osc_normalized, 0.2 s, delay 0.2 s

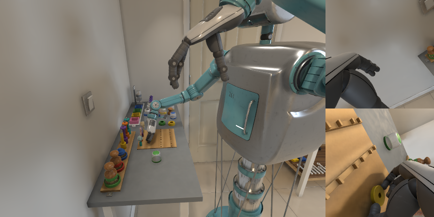R 473 -331 2, 34 -6 -94, 20 98 1, 19, tips 16 22 106, 17 70 107, 6 43 72. L 396 231 491, 0 0 -100, -100 0 0, 96, tips 15 12 123, 21 -106 124, 4 -106 125. Base. Camera 550 569 570, -18 -91 -37, -98 22 -5

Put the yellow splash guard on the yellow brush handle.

[0.000, 0.000, 0.000, 0.000, 0.000, 0.000, 0.94, 0.000, 0.000, 0.000, 0.000, 0.000, 0.000, 0.000, 0.000, -0.006, 0.000, 0.000, 0.000, 0.000, 0.000, 0.000, -1.00, 0.000, 0.000, 0.000, 0.000, 0.000, 0.000, 0.000, 0.000, 0.000, 0.000, 0.000, 0.000]
